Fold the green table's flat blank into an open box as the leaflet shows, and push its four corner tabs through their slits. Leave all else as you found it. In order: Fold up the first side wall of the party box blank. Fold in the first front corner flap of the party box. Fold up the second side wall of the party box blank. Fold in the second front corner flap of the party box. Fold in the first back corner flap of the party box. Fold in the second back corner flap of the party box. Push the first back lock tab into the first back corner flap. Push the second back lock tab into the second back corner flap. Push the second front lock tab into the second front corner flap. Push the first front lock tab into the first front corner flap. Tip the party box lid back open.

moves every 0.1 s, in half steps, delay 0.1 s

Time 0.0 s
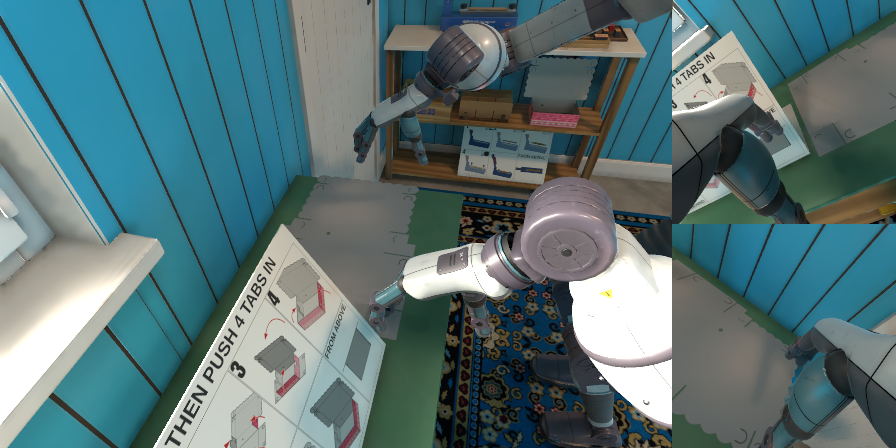C543 R522633450500600499402500521119t521486652i530630654m506630655e607614539 L527631338500600500598500478119t521514652i530370654m506370654e631642284

hold
B496502499
B487505497
B474511495
B461516493
B450521490
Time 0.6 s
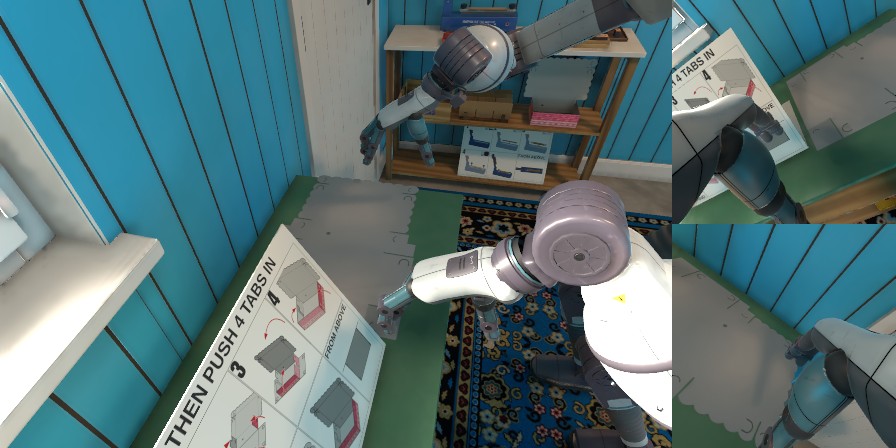C543 R530634447500600499402501522119t521486652i530630654m506630655e616614534 L534631335501600500597499477119t521514652i530370654m506370654e638642279

B443524488
B440526488
B441525488
B444524489
B451521490
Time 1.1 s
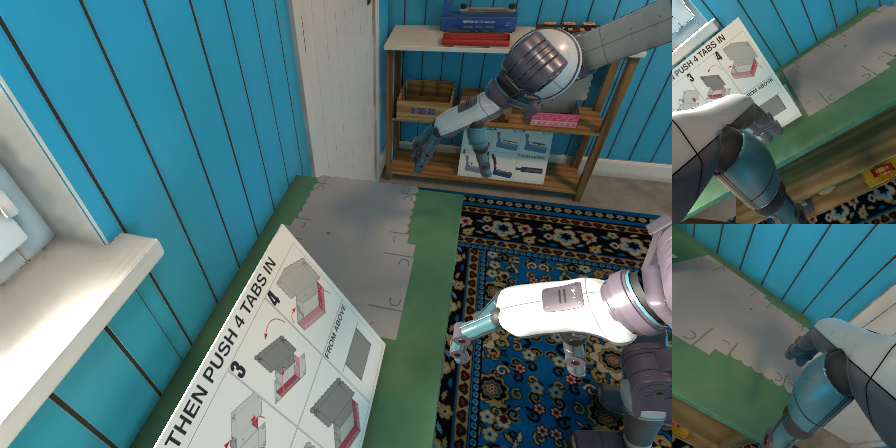C543 R559633433500600499403500526119t521486652i530630654m506630655e648614517 L558631320500600501596500473119t521514652i530370654m506370654e659642261

B461517492
B473511494
B486505497
hold
hold
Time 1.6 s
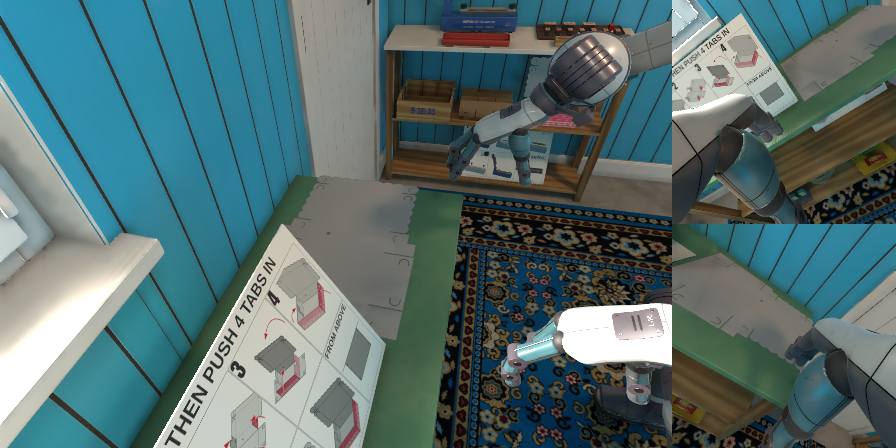C543 R571633427500600500404500528119t521486652i530630654m506630655e661614509 L568630315500600501596500471119t521514652i530370654m506370654e668642254

hold
hold
hold
hold
hold
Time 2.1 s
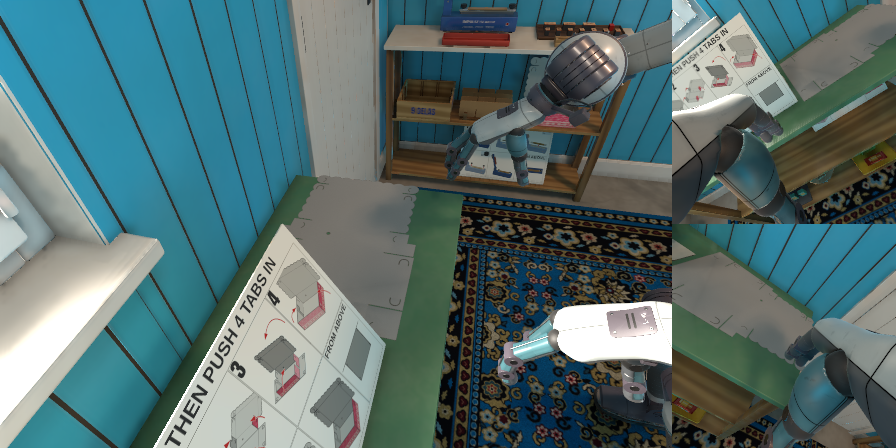C543 R570633427500600499404500528119t521486652i530630654m506630655e661614510 L567631315500600501596500471119t521514652i530370654m506370654e667642254

hold
hold
hold
hold
Li498500500m500512500
Li495500500m500542491
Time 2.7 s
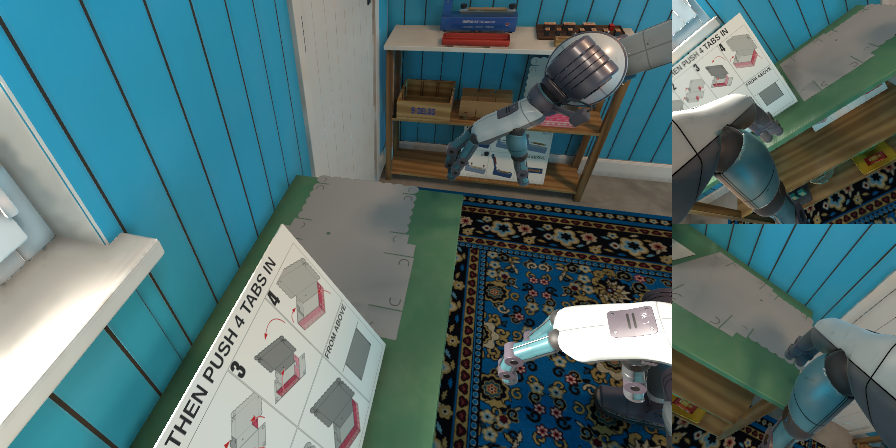C543 R570633427500600499404500528119t521486652i530630654m506630655e661614510 L567631315500600500596500471119t521514652i530370654m506370654e668642254

Li493500499m501567464
Li494500499m503559446
Lm501532454
Lm500507476
Lm501502489
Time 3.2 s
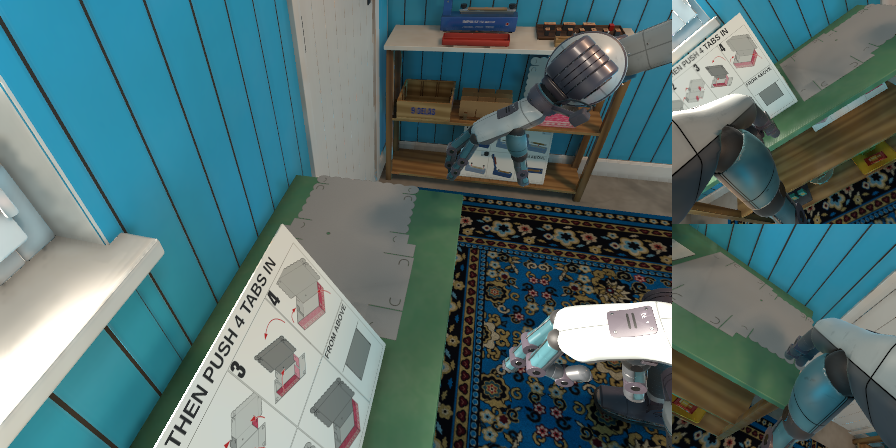C543 R570633427500600499404500528119t521486652i530630654m506630655e661614510 L567631315500600500596500471086t521514652i522371653m508445601e668642254

hold
hold
hold
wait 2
Ri499500500m500497500
Ri497500500m500476497
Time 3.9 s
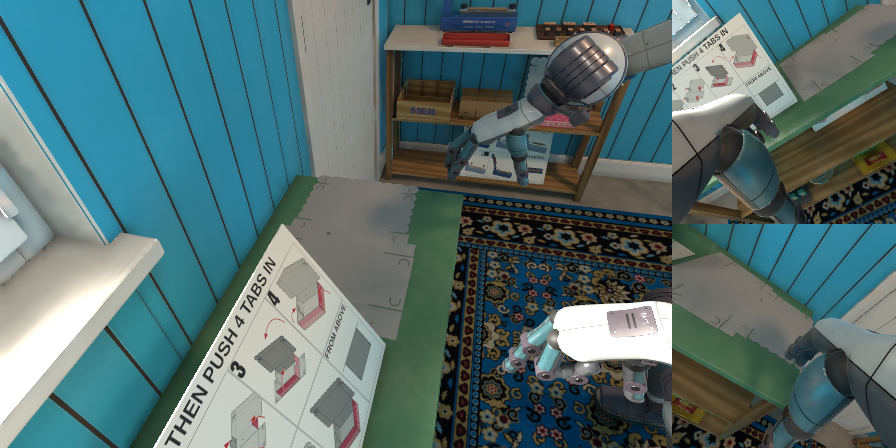C543 R570633427500600499404500528119t521486652i530630654m506630654e661614510 L567631315500600500596500471085t521514652i522371653m509446593e668642254

Ri494500500m501442479
Ri493500499m502432450
Rm502453445
Rm502482461
hold
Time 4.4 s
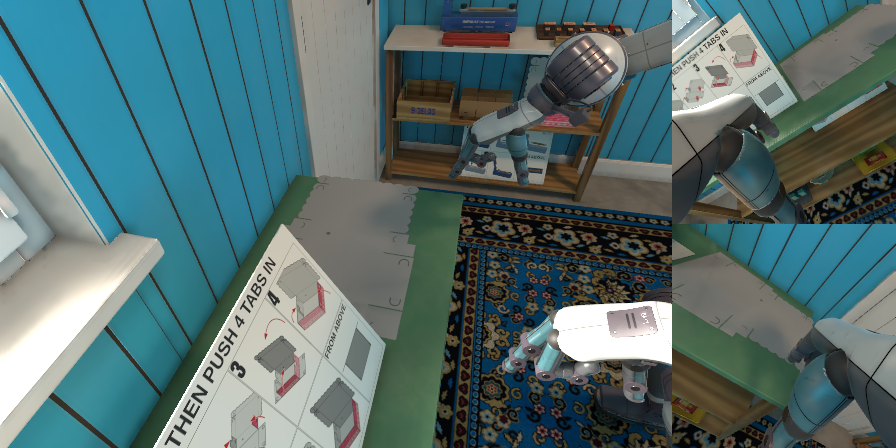C543 R570633427500600499404500528084t521486652i522626654m508555598e661614510 L567631315500600500596500471085t521514652i522371653m509446593e668642254

hold
hold
Rm500500499
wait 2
R457504499506488499500t500503501i499496501 L475488534496498499500t500497501i500511502
R414508501512476497500t500506501i499493500 L450476569489498498500t500493501i500514502
R387510500514470497500t500510501i500490500 L430470589487498497500t500490501i500515501e337494542
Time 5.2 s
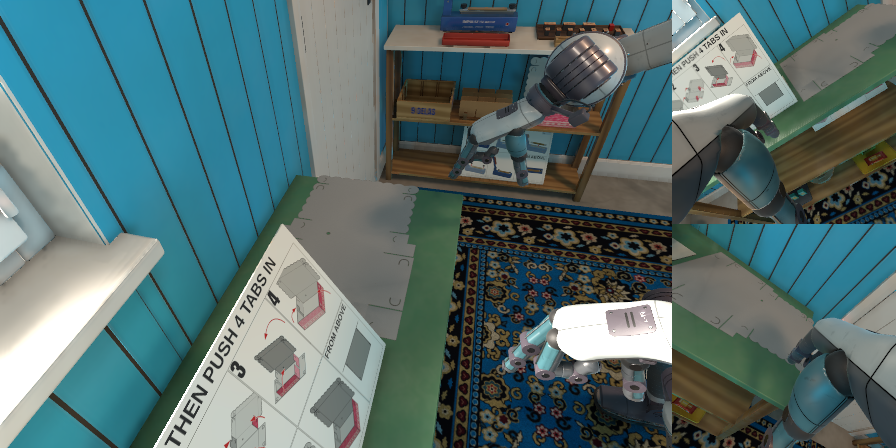C543 R566633427500600502403500523081t521488652i521622655m509555593e656613508 L565629319500600499596499472081t522513652i522377654m509446593e656642256

R385514501514470497500t500511500i500491499e435472484 L430472589487498495500t500489500i500512500e343492560
R391508500514468499500t500511500i500491499e436470481 L436470590487496497500t500490500i500506500
R394506501514468499500t500510500i500495500e438470479 L440466587487496499500t500490500i500506500
R394508501515468501500i500494500e441472476 L438468588489498498500
R391510500512470499500t500506500e441472472 L433470587489498498500t500494500
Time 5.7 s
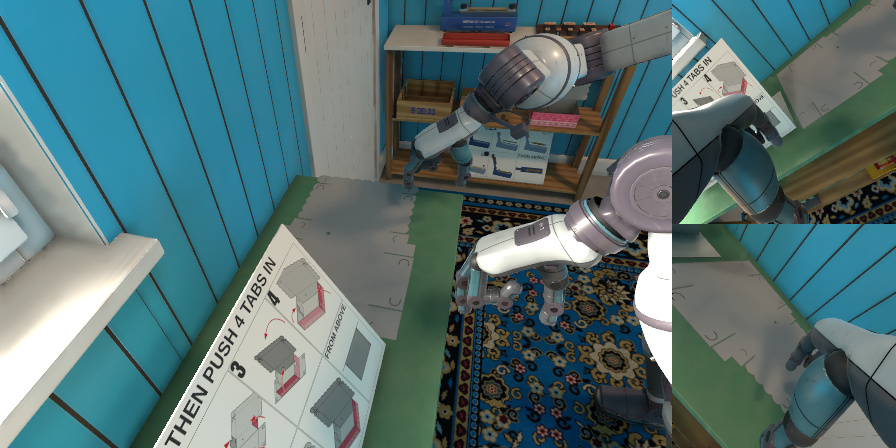C543 R537636428501599516400502496057t522504653i521609654m509555593e639605502 L548622341504599486597493475057t522496653i522392654m509446593e619638274

R392510502512470499500t500505500 L428478584487498497500t500495500e389454562
R392508502514468499500t500503500i500497500 L425486578487498497500t500497500i500504500m500500499e393434534
R392508502515468501500t500507500i501493500m500500498 L414504556489498498500t500494500i500508500m500500497e417442523
R393508499515468501500t499500500i500499500m500499500 L405526535489498498500t500499500i499500500m499500500
R393510499515470501500t500501500i500502500 L400542522491498498500t500499500m500500501
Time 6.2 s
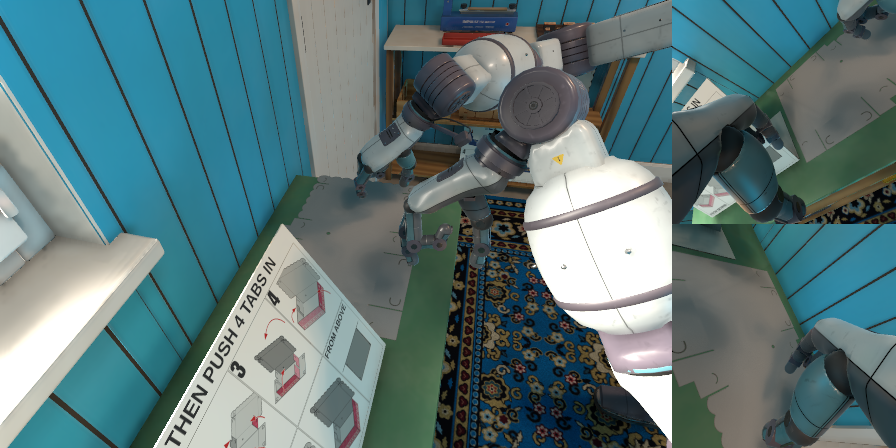C543 R510638428497596528405506469046t522512653i522601654m509555592e622597492 L528619359508596474597487478046t522489653i522399654m509446591e595625286

R391508500512470499500t500499500m500500501 L399546516492498500500
R392510502512468499500 L399548514492498500500
R396508501515468501500 L399548514490498500500
R412510501515472501500 L401548514490498500500
R431516505512476499500e460472451 L401548516490498500500
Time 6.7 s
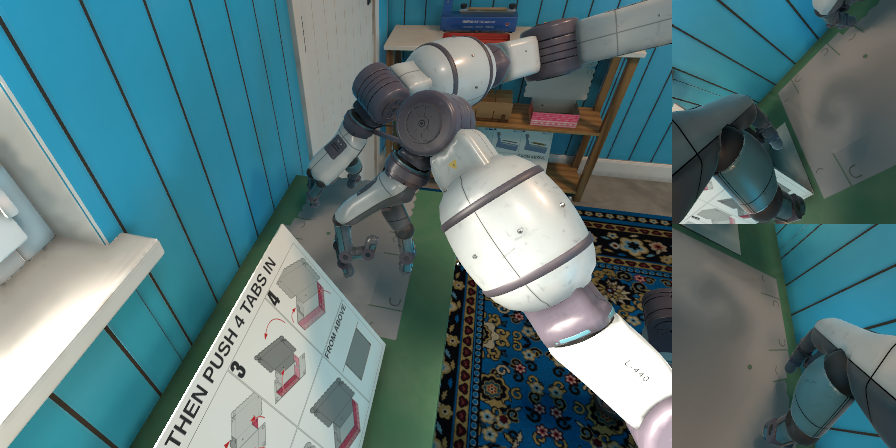C543 R483641429490592539417514446048t522511653i522605654m509554593e607589476 L503630364511593465597482482048t522489653i521395654m509446593e585620297

R449542518506484501500e475490462 L401550514490498500500
R459562528e486506466 L407556513488498501500
R477556524 L428572500492500502500
L455584490
L480564484
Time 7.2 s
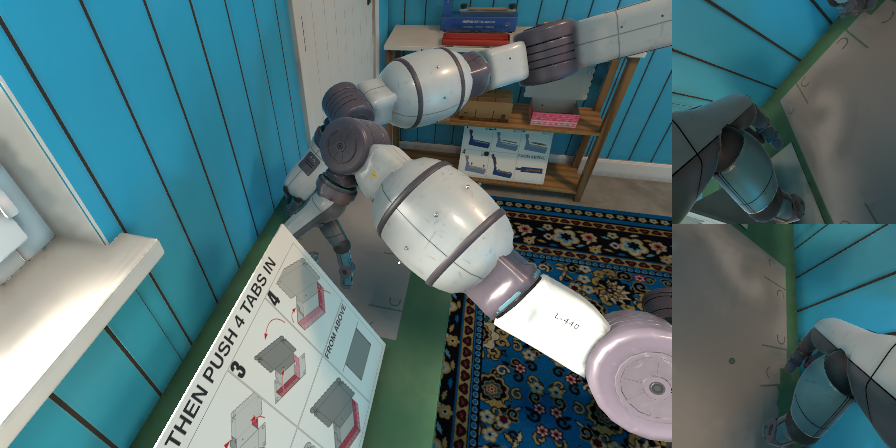C543 R472651433487590541422516440048t522511653i522605654m509554593e603588468 L481644366514589456597478486048t522489653i521395654m509446593e579615308

hold
hold
hold
L500504500
hold
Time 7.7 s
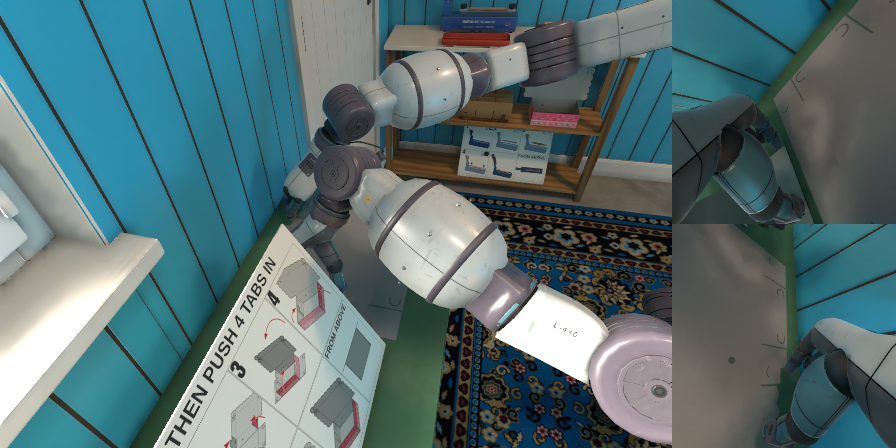C543 R472651433487590541422516440048t522511653i522605654m509554593e603588469 L479650365513589457597479485048t522489653i521395654m509446593e580616308

L500504498
hold
hold
hold
R492498518500502500500 L495512489500502500500
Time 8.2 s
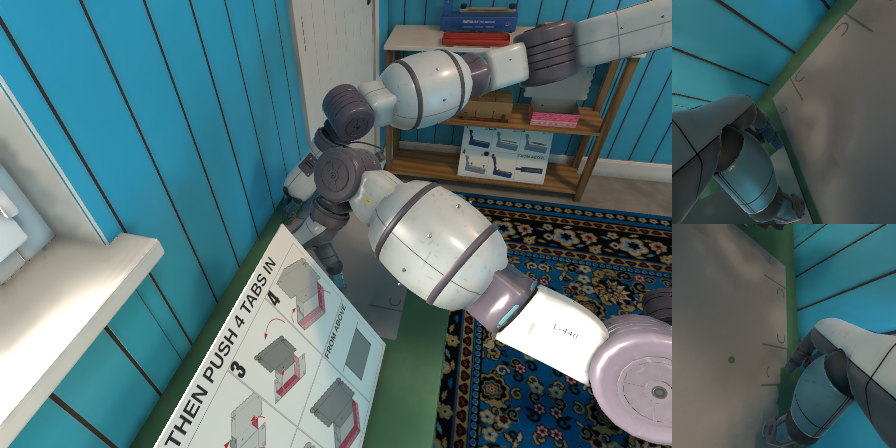C543 R472651433487590541422516440048t522511653i522605654m509554593e603588469 L479650364512589457597480485048t522489653i521395654m509446593e580616307

R485498532500504500500 L491522479500504500500
R488504527 L494526481
R495514507 L498522492e502502491
R500522500 L500522498
R500520500 L498520500
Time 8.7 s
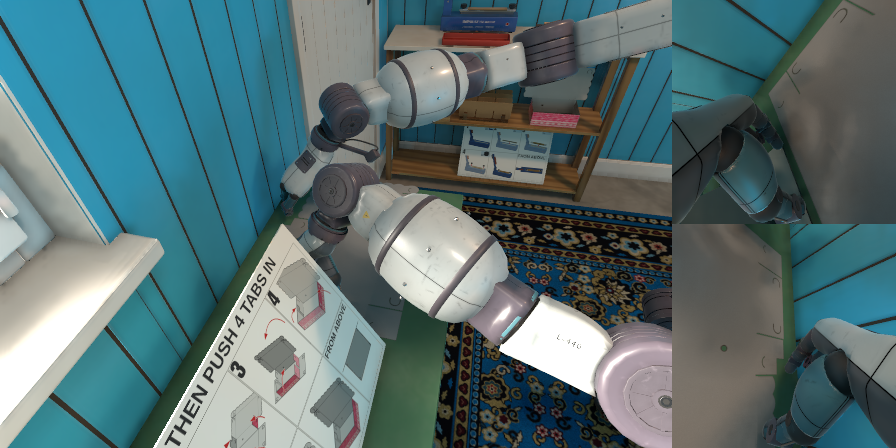C543 R470653437487590541421516441048t522511653i522605654m509554593e602588467 L478656361512589457597479484048t522489653i521395654m509446593e581617305

R500514500 L500514500
hold
Li502498501
hold
hold
hold
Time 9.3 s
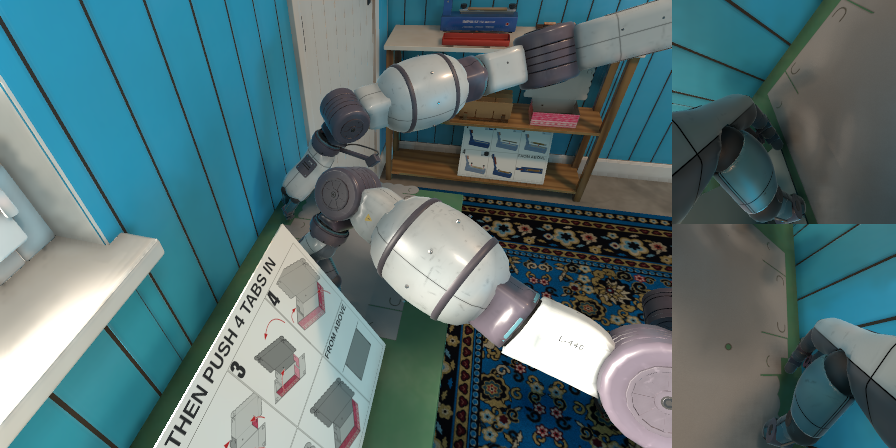C543 R470654437487590541421516441048t522511653i522605654m509554593e602589467 L478656362510590457597481484048t522489653i521396655m509446593e582618305

hold
R496504501 Li502497500
hold
R498502498
hold
Li502496500
R498504500
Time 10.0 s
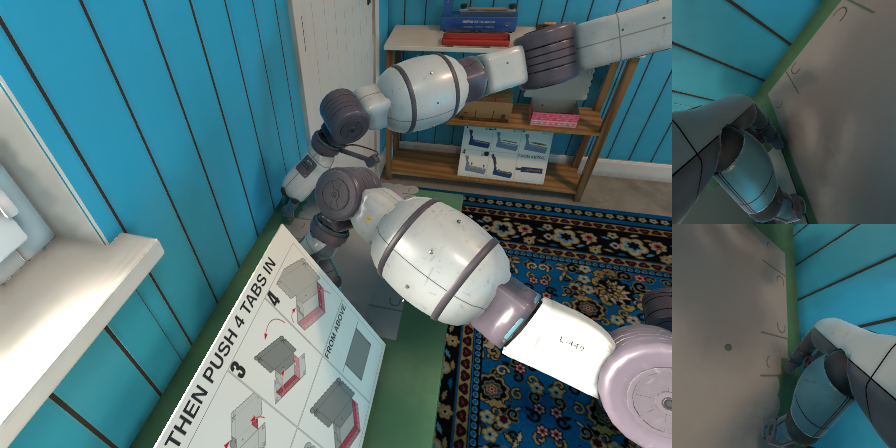C543 R470654437487590541421516441048t522511653i522605654m509554593e602589467 L478656362510590457597481484048t522489653i521396655m509446593e582618305

R498508500
R498508500
R498506500
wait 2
R500506500 Li501496500
R500510500
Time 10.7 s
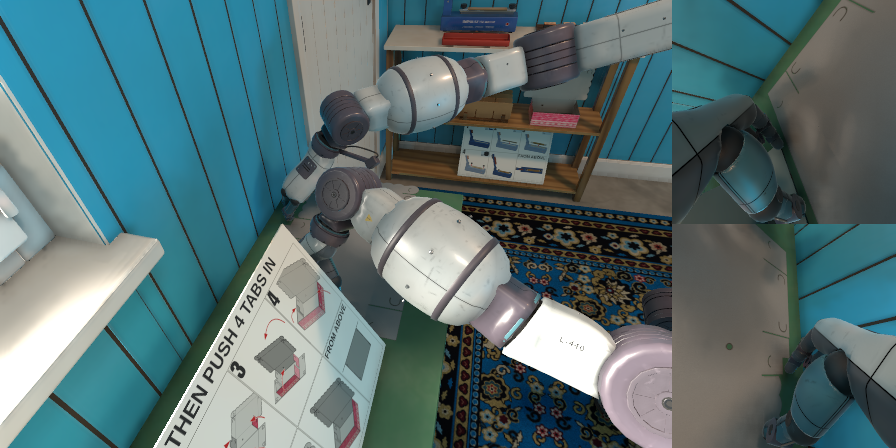C543 R470655437487590541421515441048t522511653i522605654m509554593e602590466 L478656362510590457597481484048t522489653i522395654m509446593e582618305

hold
Li501496501
hold
Ri501501500
hold
R501506496i501501501 L500510502i501495500
R502506489 L501506506
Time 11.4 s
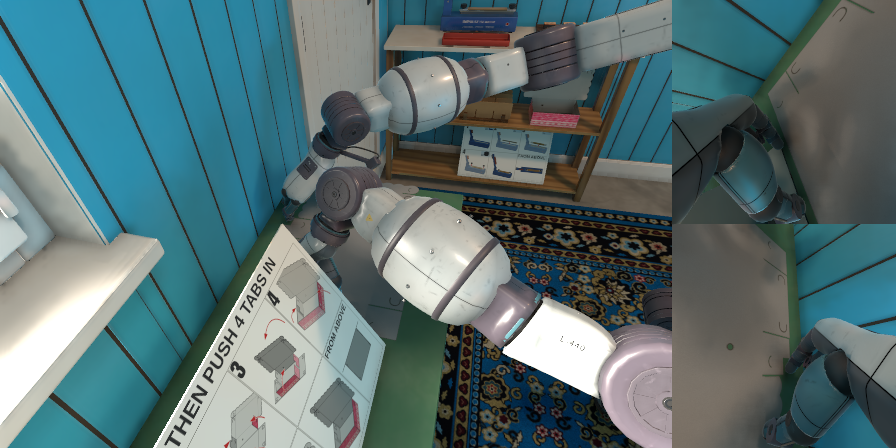C543 R470656437486590541421515441048t521511653i521605654m509554593e603590467 L478656362510590457597481484048t522489653i521395655m509446593e582618305

R504506483i501501501 L502506510
R506506482 L503506514
R513506493i501502500 L509506514i502497499
R517506504 L518506515i502499499
R526506515 L524506517
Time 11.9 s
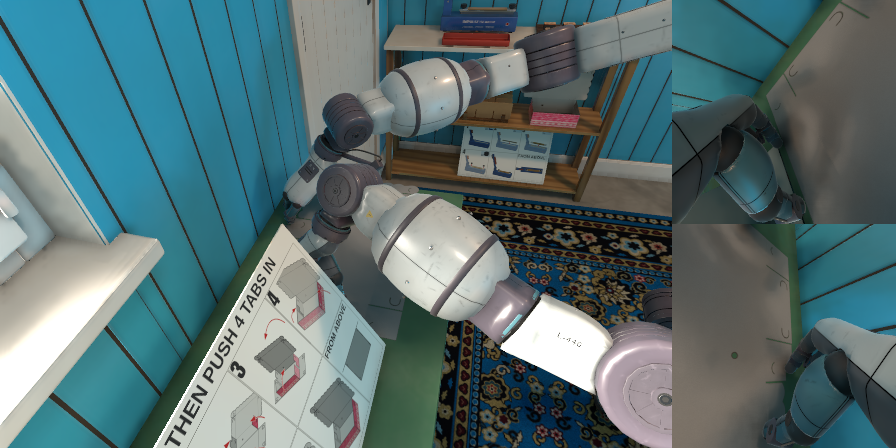C543 R472655434487590541420515441049t521511653i521607655m509554593e604591468 L479656364511590457597481484051t522489653i521390654m509446593e582618306

R531508520 L531506520i502503500
R539508526i501497500 L538506522i502504501
R543508527 L543508525
R547508528i502496500e534506552 L547508528i502505501
R548508530 L550508532
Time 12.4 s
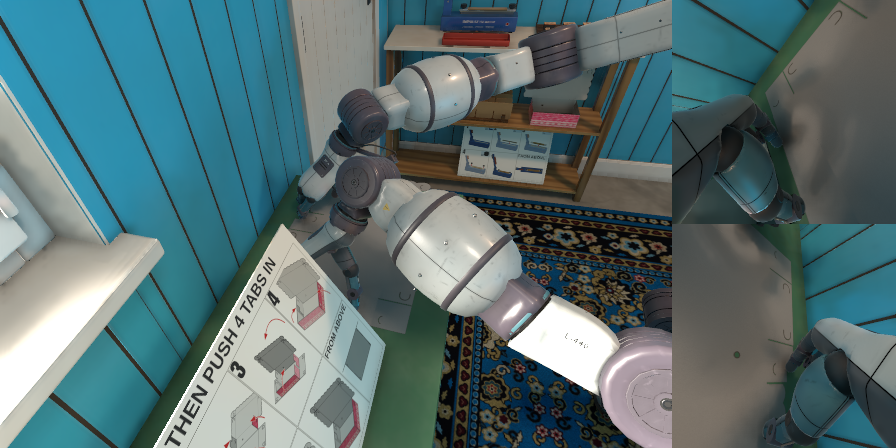C543 R480656439486590541421514441049t521511653i521607655m509554593e612594480 L488656369510590457597481484050t522489653i521391654m509446593e585622306

R551508534i502496500 L553508533i502505500
R553508533 L553508535
R555508535 L555508535i501504501
R555508535 L554508533e512514508
R553508533 L554510531
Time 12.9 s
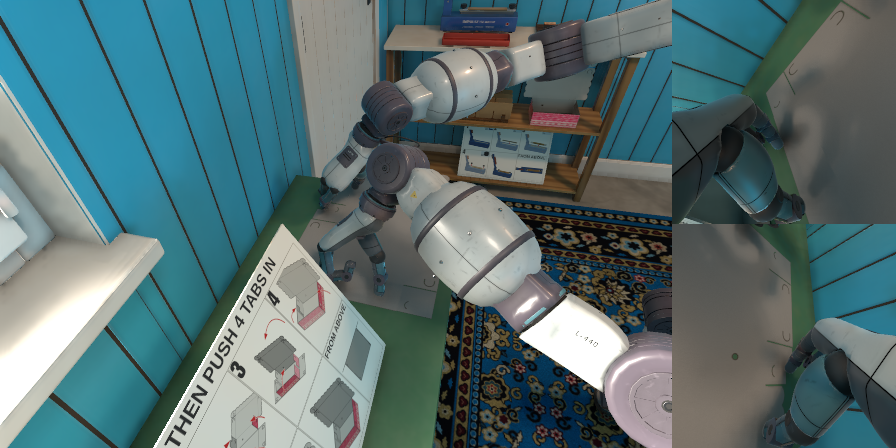C543 R493656447486590541421514441048t521511653i522605654m509554593e623596493 L501656377510590457597481484049t522489653i521395655m509446593e589627307

R552508531 L552510531
R548510530 L550510530
R545510529i501498500 L547510528
R541510526 L543510525i503503500
R536510523 L536510523
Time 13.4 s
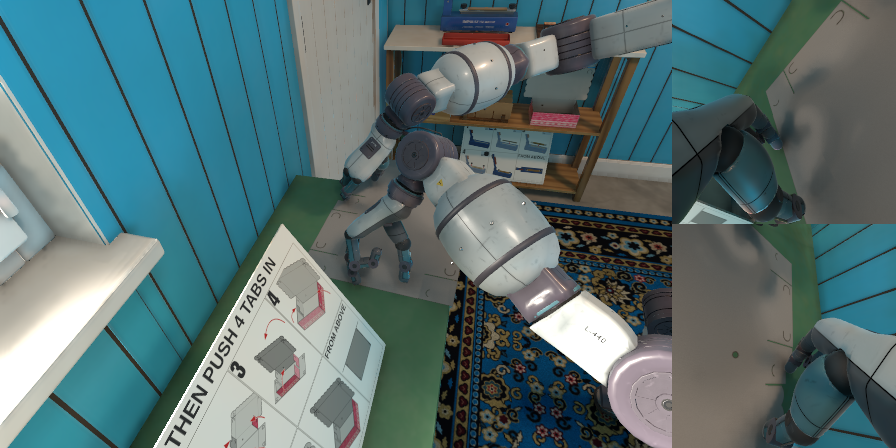C543 R505656454486590541421514441048t522511653i521605654m509554593e633597503 L513656384510590457597482484049t522489653i520395655m509446593e593630310

R529510520i501498501 L529510520
R522510516i501497501 L524510515
R512510510e507492511 L516510509i503502500
R505510505
hold
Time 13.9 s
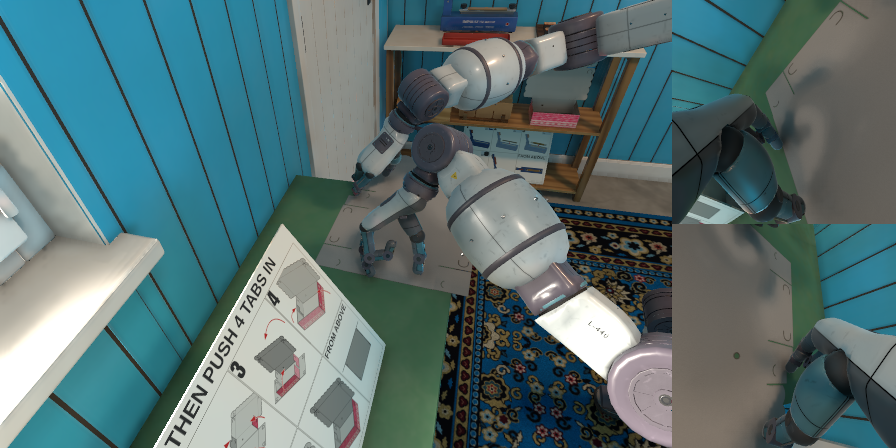C543 R511656458485590541421514441049t522511653i521606655m509554593e637597507 L518656387510590457597482484049t522489653i521394654m509446593e594632311

Li504503501
Ri502496501
hold
R501508504t500502500i502497500 L500508502
R493498508t500503500i501497500 L489498498
R486486509501502496500 L479482497
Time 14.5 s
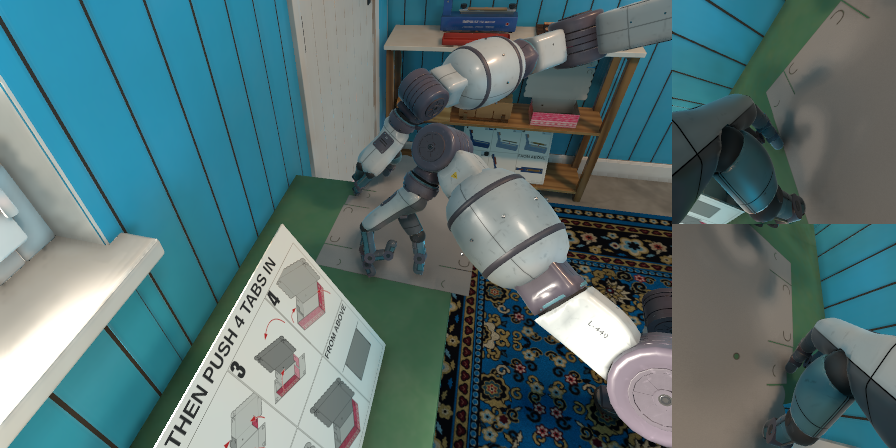C543 R511655458486590541421515441047t522512653i521605655m509554593e637596507 L518656387511590457597481484048t522489653i523396655m509446593e594632311

R493466497498504498500t500503500i500499500 L471462508501504496500
R510450479492506500500t500507500i500494500m500500498 L471446525505506495500i498498500
R521460475484514500500t499500500i500500499m499500500 L471458537513512493500i497498500e473474525
R520480479475520499500t500498500i500499500m500500501 L467480544518518490500
R522500479471522498500i500502500m500500501 L456498551522520489500
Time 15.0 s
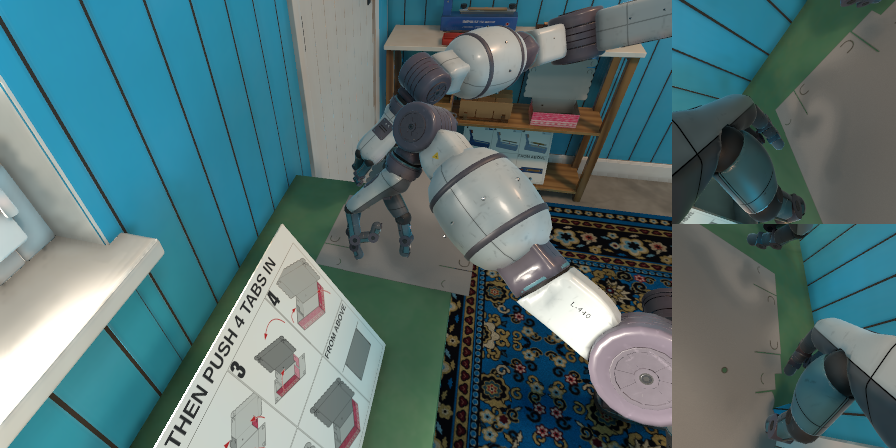C543 R513647454490594532415509447042t521515653i521602654m508554593e637596508 L510647394512592462594477475048t522489653i522395655m509446593e588626316

R523500472471522498500 L448500561526522488500
R528498467471522498500 L445498568526522488500
R529498467471522498500 L447498565526522488500
R530498469471524500500 L454498559526522490500
R528500469469524501500 L459504548526520490500
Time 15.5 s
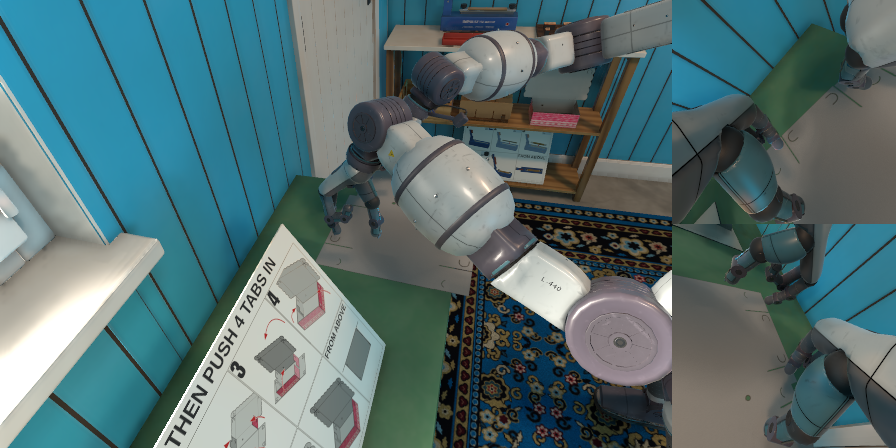C543 R520647446495600508407499464044t521514653i521602655m508554593e644602509 L497647410518596479584474453048t522489653i522395655m509446593e582620328

R525500472469522501500e532524505 L466528538519514494500
R523502472471520498500 L472546531510506498500
R525502457481516496500 L484540522
R530510442488510492500 L493518508502500502500
R527534437496504493500
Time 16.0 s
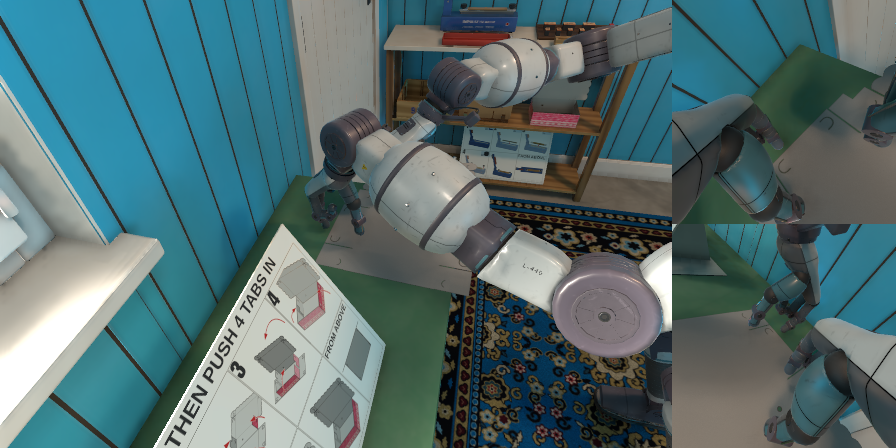C543 R526647435498599488402495480044t521514653i522602655m508554593e650608508 L492653418520597486580475445048t522489653i522395655m509446593e581618333

R517560449500500492500 L501504496
R508558472 L500516500
R502540491 L500526502
R500530502 L508522498
R502528500 L515512495i500498500
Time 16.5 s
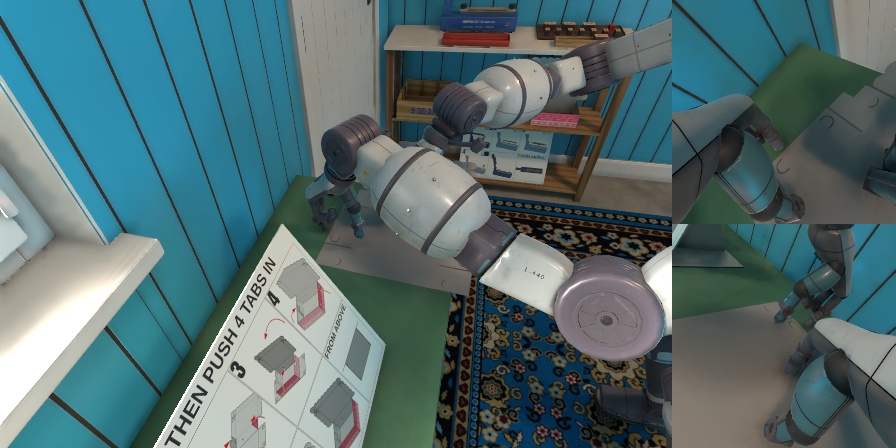C543 R529657428501599488402499480045t522513653i522602655m508554593e649613503 L492655418519597487580477445048t522489653i521395655m509446593e582620333

L519512494
R500528500 L515510495
L513510495i501501500
L511508493
Li502504500
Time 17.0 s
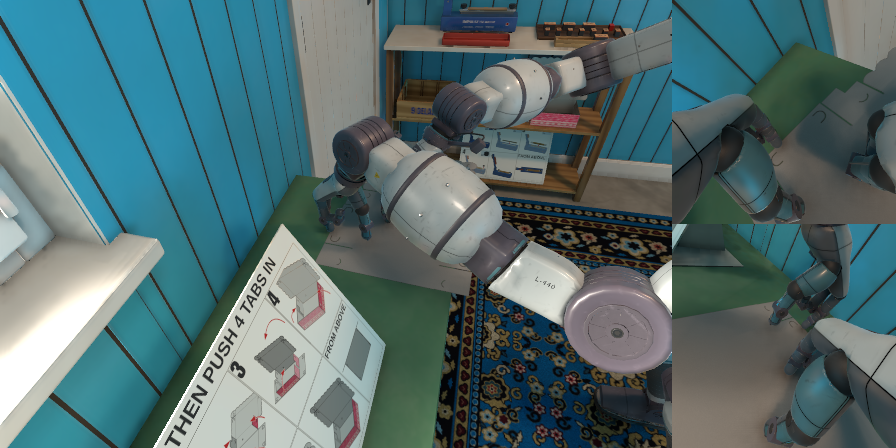C543 R529657428502599489402499480045t521513653i521602655m508554593e649613503 L496655416518598487581478445051t522489653i520390654m509446593e585623330

Li502506500
Rt500501501 Li502508500
Li502509500
Li502510500
L500502502i502511501
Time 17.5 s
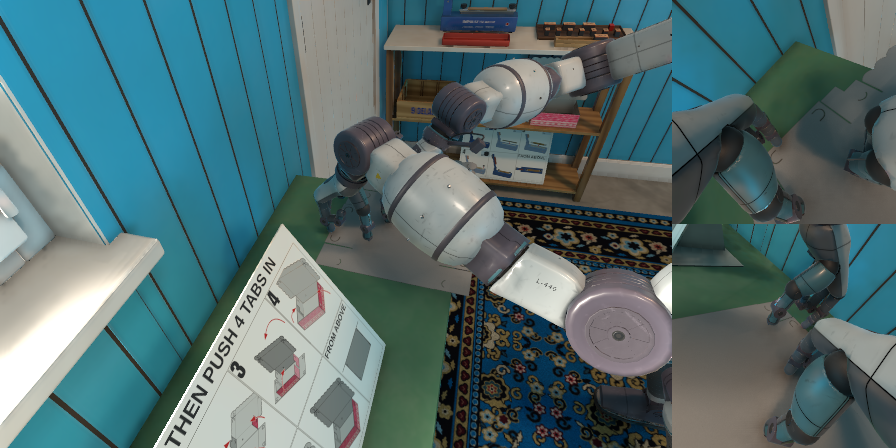C543 R529657428502599489402500480045t521513653i521602655m508554593e649613503 L496655416518597487581478445051t522489653i521390654m509446593e585623330

L501494504497502497500i502512501
L501486504i502513501
L502480502i502513501
Rt500502500i500502500 L506476499i502513500
L510474498i502513500e492490490
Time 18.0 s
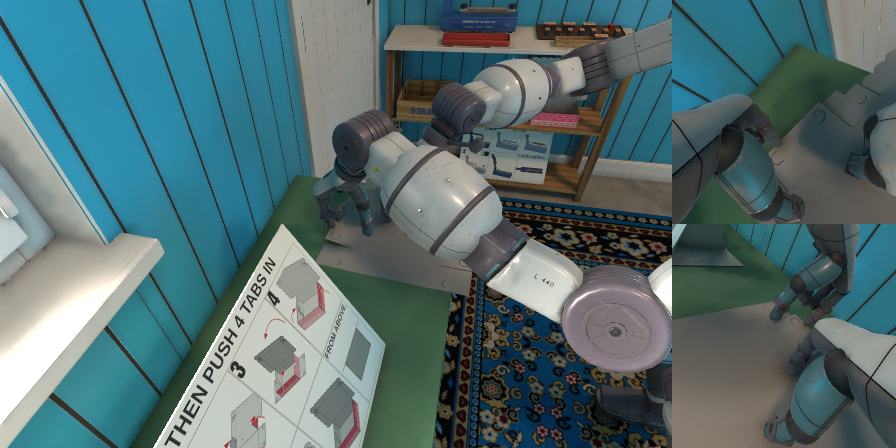C543 R529657428502599489402500480045t521513653i521602655m508554593e649613503 L496651416519597486580477445050t522489653i521392655m509446593e583621330

Rt500502500 L514472497i502513500e487486476
L514476497e481480471
Rt500502500 L491490504e480474492
L462506515e478468519
L449526520
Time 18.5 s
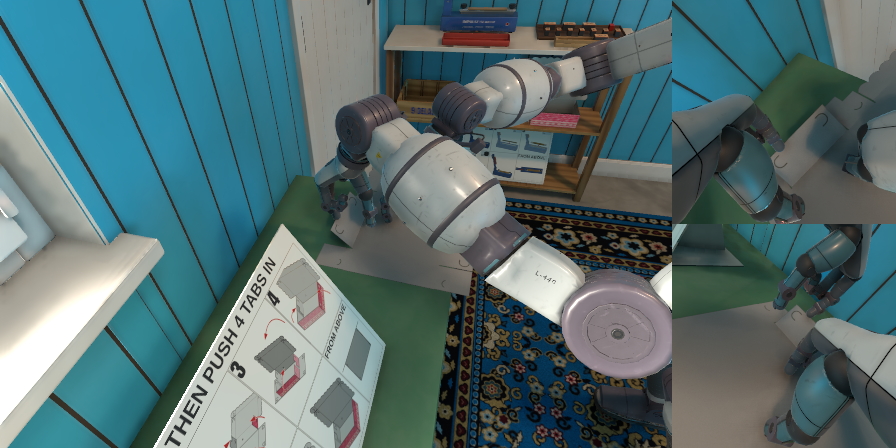C543 R529657428502599489402500481044t521514653i521602654m508554593e649613503 L495646417519597486580476445044t522489653i523404655m509446593e579616328

L454538516i500499500
L475546508i499492500
L496542501i498491500
L517528494i499492500
L532512489i499496500
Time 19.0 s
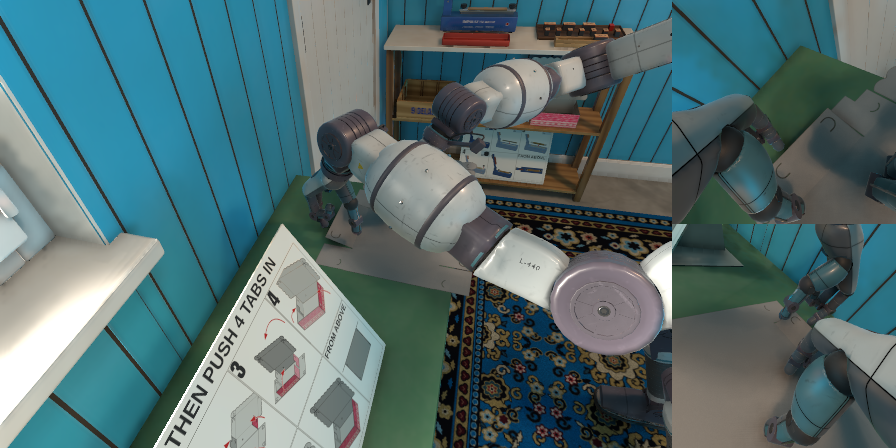C543 R529657428502599489402500480045t521513653i521602654m508554593e649613503 L492655418520597486580476445048t522489653i522396655m509446593e579616331

L538490485
L538474485
L536464486
Rt500503500 L538464487i500501500
L542472485
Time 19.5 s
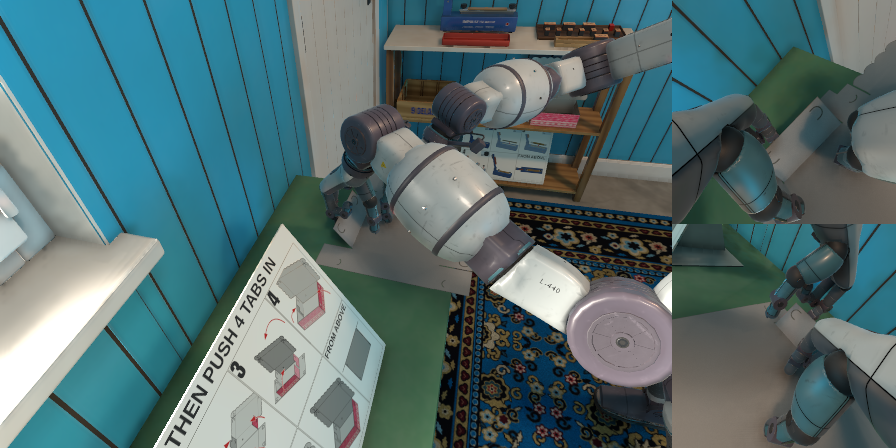C543 R529657428502599489402500480045t521513653i521602654m508554593e649613503 L502648414519597486580477445049t522489653i521394655m509446593e583621323

L548480483
Ri499501501 L551494482
L548504483
L528508488
Rt501503501i500502500 L509506496
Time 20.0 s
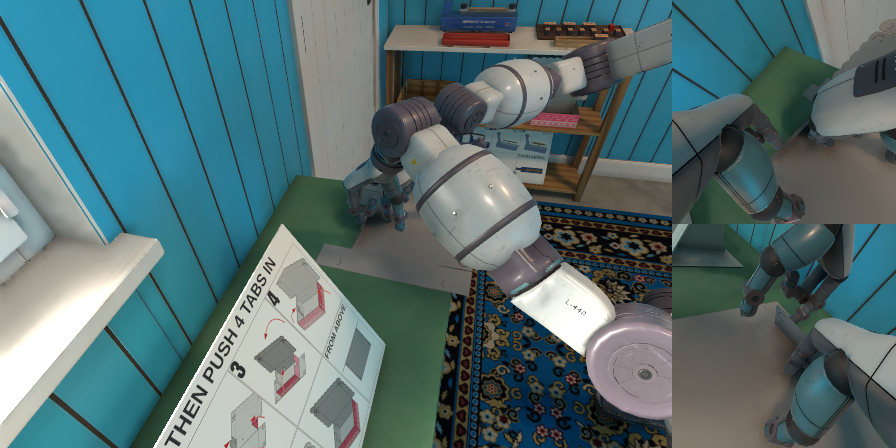C543 R529657428501599488402499480044t521513653i521602655m508554593e649614503 L514645410519597486580477445049t522489653i521394655m509446593e587626317

Rt502503501
Li501502500
hold
Rt503503500 Li500501500
L495504503
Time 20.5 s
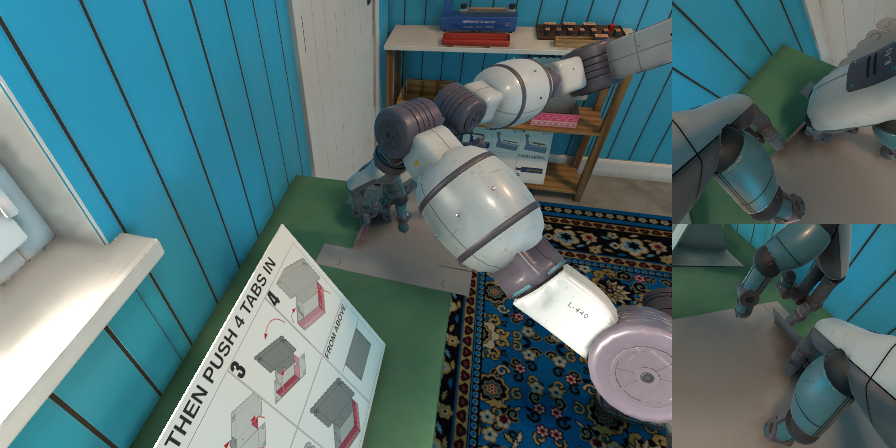C543 R529657428502599489402500480044t521514653i521602655m508554593e649613503 L514645410520597486580476445048t522489653i522395655m509446593e587626317

Ri500502499
L495504503
Rt503502501
hold
hold
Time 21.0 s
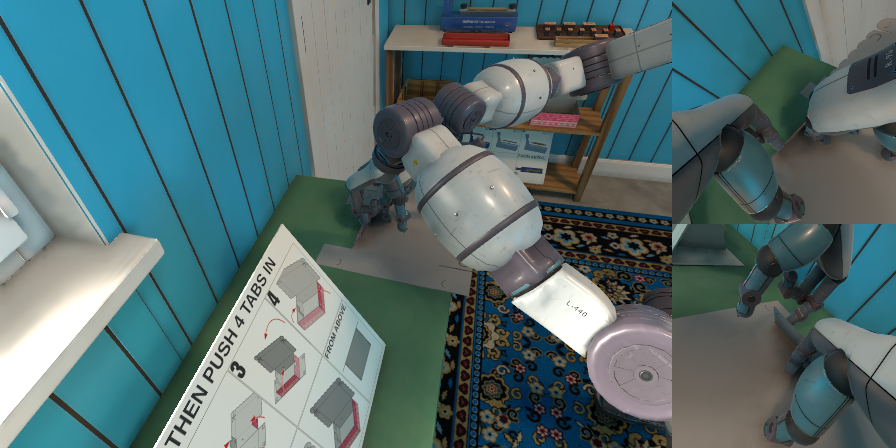C543 R529657428503599489402500480045t522514653i522603654m508554593e649613503 L514645410520597486580476445048t522489653i521395655m509446593e587626317

L475472489i500499500
L451446474
Rt503502500i499501501 L424454462
L411494458
L404526466
